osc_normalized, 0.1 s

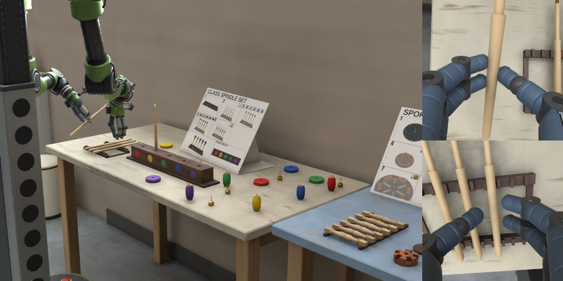R 465 155 74, 0 0 -100, -8 -100 0, 18, tips 0 -18 145, 12 17 146, -12 17 146. L 452 357 112, 50 -12 -86, -14 -99 5, 7, tips 0 12 145, 12 -12 147, -12 -12 147. Base. Camera -1058 -1914 740, 69 68 -26, 70 -71 0

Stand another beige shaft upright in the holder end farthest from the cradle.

[-0.015, 0.001, -0.073, 0.000, 0.000, 0.000, 0.71, 0.000, 0.000, 0.000, 0.000, 0.000, 0.000, 0.000, 0.000, 0.000, 0.000, 0.000, 0.000, 0.000, 0.000, 0.000, 1.00, 0.000, 0.000, 0.000, 0.000, 0.000, 0.000, 0.000, 0.000, 0.000, 0.000, 0.000, 0.000]
